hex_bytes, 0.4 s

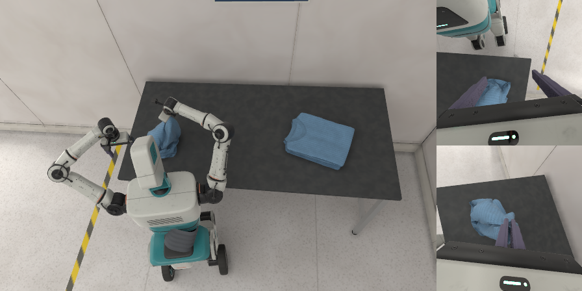R -433 1493 1094, -33 87 38, 52 -17 84, 7. L -631 1478 859, 0 100 0, -100 0 -10, 128. Base. Camera 2553, -8 86 51, 100 9 0

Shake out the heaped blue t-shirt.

800800800800800800F0C8008008008008008000008607F15BE
